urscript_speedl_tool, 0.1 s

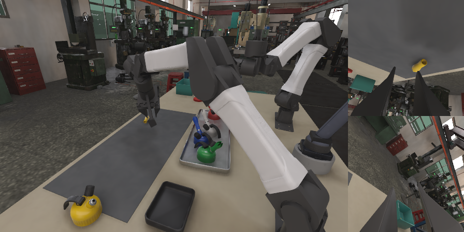R 122 98 740, -77 -1 63, 23 -93 28, 36. L -89 308 657, 4 78 62, -99 9 -4, 33. Camera 363, 0 43 90, 100 -1 0

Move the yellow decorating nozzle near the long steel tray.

speedl(in_tool([0.000, 0.000, 0.000, 0.00, 0.00, 0.00]), a=5) # right
rq_move(132) # right
speedl(in_tool([-0.101, 0.089, 0.076, -0.25, -0.29, 0.90]), a=5) # left
rq_move(146) # left
